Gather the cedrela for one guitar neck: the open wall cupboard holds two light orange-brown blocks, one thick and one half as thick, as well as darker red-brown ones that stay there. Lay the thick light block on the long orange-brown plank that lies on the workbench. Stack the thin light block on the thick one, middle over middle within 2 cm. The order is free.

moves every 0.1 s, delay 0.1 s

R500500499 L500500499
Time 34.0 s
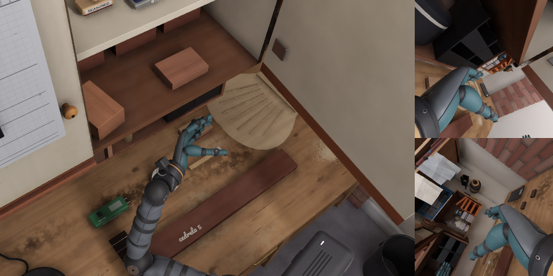C557 R656750399410486542542500591096t515488623i521606624m504606625r487607622l472604602e708815327 L533748412594491533533496406096t515512623i521394624m504394625r487393622l472396602e487812344

L499501497500499502500
L497503495500497505500
L495505492500495509500
L493507490499493512500
L492510488498492514500e496494487
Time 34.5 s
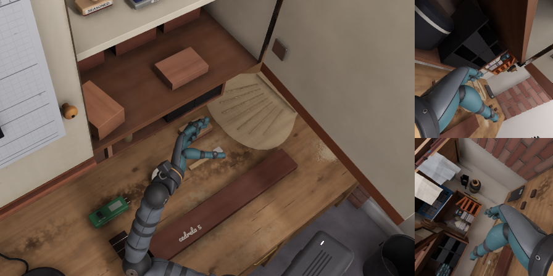C557 R656751399410486542542500591096t515488623i521606624m504606625r487607622l472604602e708815327 L531750410592503540540501408096t515512623i521394624m504394625r487393622l472396602e485810339

L491511487498491515500e497497493
L490511486497491515500e499497493
L490511486496490515500
L490512485495490514500e497486472
L490512485493490513500e499482466
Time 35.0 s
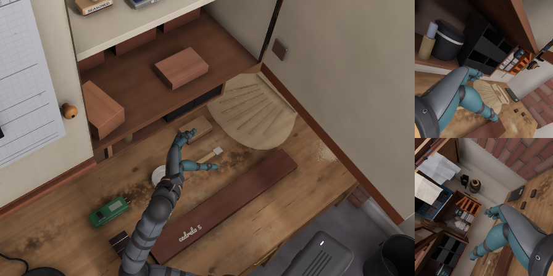C557 R656751399410486542542500591096t515488623i521606624m504606625r487607622l472604602e708815327 L524758404578530555555509417096t515512623i521394624m504394625r487393622l472396602e484806330

L490512485492489513500e501481471
L491513486492488513500e502484474
R501500499 L490513486492488511500
L489512486491488509500
L489513486490487509500
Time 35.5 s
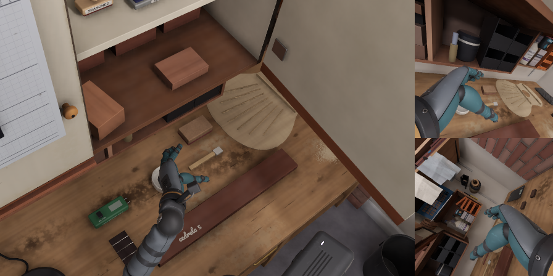C557 R656751399410486542542500591096t515488623i521606624m504606625r487607622l472604602e708815327 L518765397557552563569512428096t515512623i521394624m504394625r487393622l472396602e484799318

L489513485490487508500
L489512485490487506500
L488512486490486505500
L488512486491485504500
L487510487491484503500
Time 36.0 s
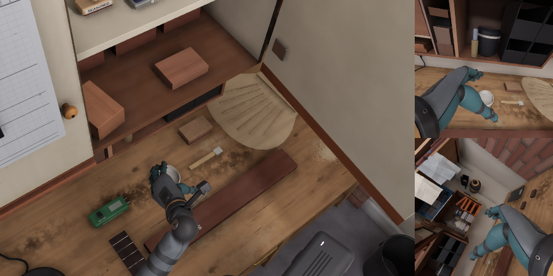C557 R656751398410486542542500591096t515488623i521606624m504606625r487607622l472604602e708815327 L509773390530571563585510449096t515512623i521394624m504394625r487393622l472396602e489788306

L487510487492483502500
L487509487493483500500
L487508488494483499500
L487507489495483499500
L487505490497482499500
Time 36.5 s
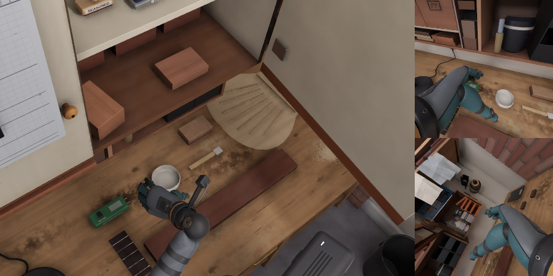C557 R656750398410486542542500591096t515488623i521606624m504606625r487607622l472604602e708815327 L502778384511579560597506475096t515512623i521394624m504394625r487393622l472396602e493781301

L488504491498482498500
L489503491499482498500
L489502491500482499500
L489501492501482499500
L490500492501482499500
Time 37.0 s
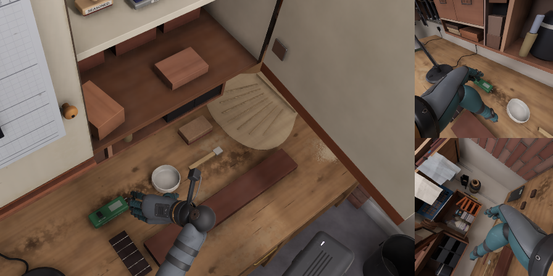C557 R656751398410486542542500591096t515488623i521606624m504606625r487607622l472604602e708815327 L494780380492581558599503510096t515512623i521394624m504394625r487393622l472396602e499773299

L491499493502482499500e508488506
L491498493502482500500e507489508
L492498493502482501500
L493498493503482501500
L494497494503482501500
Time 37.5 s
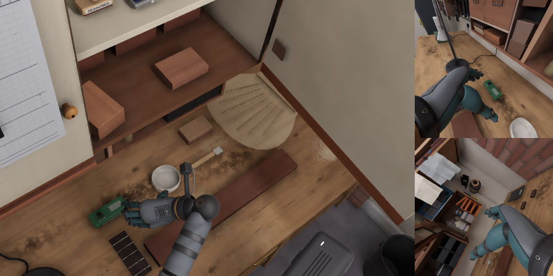C557 R656750399410486542542500591096t515488623i521606624m504606625r487607622l472604602e708815327 L488779376470578555588501547096t515512623i521394624m504394625r487393622l472396602e505765302

L495497495502484501500
L496497496502487501500
L497498496501489501500
L498499497500493501500
hold
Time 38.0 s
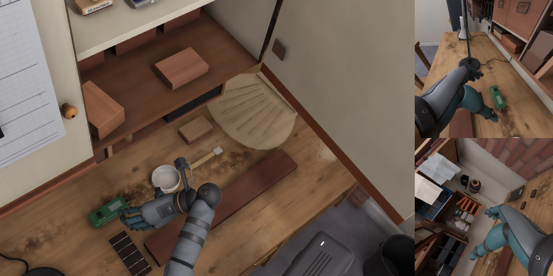C557 R657751399410486542542500591096t515488623i521606624m504606625r487607622l472604602e708815327 L486778374456576548575502566096t515512623i521394624m504394625r487393622l472396602e509759306

hold
hold
hold
L499500498
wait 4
R500497499 L500498499
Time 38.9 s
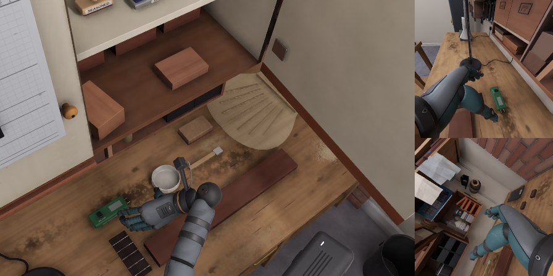C557 R657751398410486542542500591096t515488623i521606624m504606625r487607622l472604602e708815327 L485778374456576548575502566096t515512623i521394624m504394625r487393622l472396602e509759306

R500494499e500494500 L500494499e500493500
R500490499e500489498 L500490499e499488500
R499486498e500485498 L499486498e499485500
R499483498e500483500 L499483498e500483500
R500479499e500480502 L500479499e500480501
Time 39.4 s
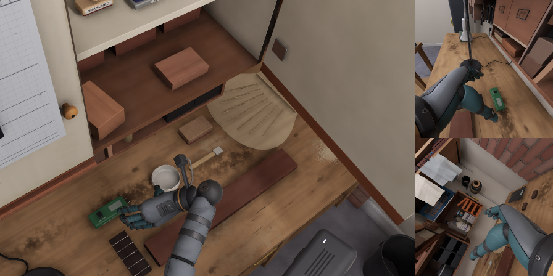C557 R657746398410486542542500591096t515488623i521606624m504606625r487607622l472604602e708811327 L485774374456576548575502566096t515512623i521394624m504394625r487393622l472396602e509755306

R500476499e499478504 L500476499e501478501
R500474499e499477505 L500475499e501478501
R500476499e499478503 L500477499e501479501
R500479499e500480501 L499480499e501480501
R499480499e500481501 L499480499e500480501
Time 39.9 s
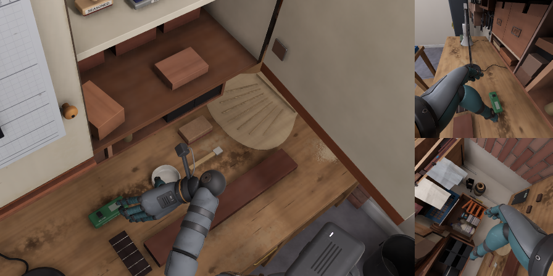C557 R657732399410486542542500591096t515488623i521606624m504606625r487607622l472604602e708797328 L485760374456576548575502566096t515512623i521394624m504394625r487393622l472396602e510741306

R499480498e500481500 L500480499e500480501
R500481498e500481499 L500481499e500480501
R500480499e500481500 L500480499e500480500
R500480499e500481500 L500481499e500480500
R500481499e500481499 L500482499e500480500
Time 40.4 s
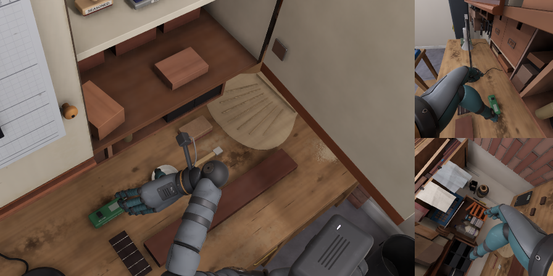C557 R656722399410486542542500591096t515488623i521606624m504606625r487607622l472604602e708788328 L485750374456576548575502566096t515512623i521394624m504394625r487393622l472396602e510732306

R500480499e500480500 L500480498e500480500
R499479498e500480501 L499479498e500480500
R499480498e500481500 L499480499e499480501
R500480498e500480500 L500480499e500479501
R500480499e500480500 L500480499e500479501
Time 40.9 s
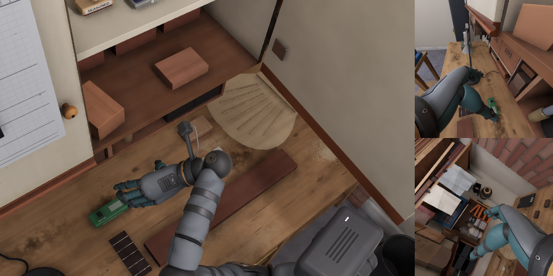C557 R656711398410486542542500591096t515488623i521606624m504606625r487607622l472604602e708777328 L485739374456576548575502566096t515512623i521394624m504394625r487393622l472396602e510721306

R500479499e500479501 L500479499e500479501
R500478499e500479502 L500479499e500479501
R500479499e500480500 L500480498e500480500
R500480499e500480500 L499480498e500480500
R499479498e500480501 L499479499e500479501
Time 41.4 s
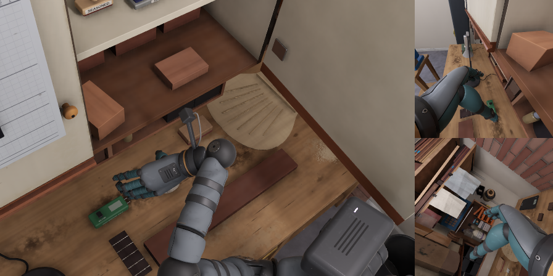C557 R657700399410486542542500591096t515488623i521606624m504606625r487607622l472604602e708765328 L486727374456576548575502566096t515512623i521394624m504394625r487393622l472396602e510710306

R499479498e500480501 L500479499e500479501
R500480498e500480500 L500480499e500480501
R500481499e500481500 L500481499e500481500
R500481499e500482500 L500482498e500481500
R500481498e500481500 L499482498e500480500
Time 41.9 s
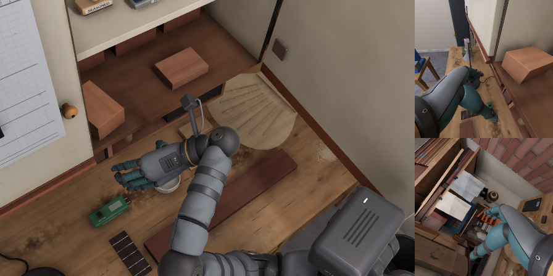C557 R656689399410486542542500591096t515488623i521606624m504606625r487607622l472604602e708754328 L485716374456576548575502566096t515512623i521394624m504394625r487393622l472396602e510699306

R500480498e500481500 L499480499e500480501
R499480498e500481501 L500480499e500480501
R499480499e500480501 L500480499e500480501
R500481499e500481499 L500482498e499481501
R500484498e501483497 L500484498e498481500
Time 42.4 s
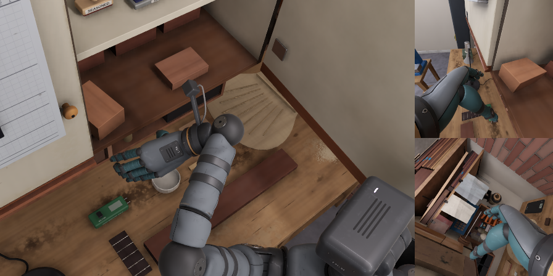C557 R656678399410486542542500591096t515488623i521606624m504606625r487607622l472604602e708743328 L485705374456576548575502566096t515512623i521394624m504394625r487393622l472396602e510688306

R500488498e501486495 L499488499e498484500
R500492499e501491497 L499493499e499490501
L500496499
hold
hold
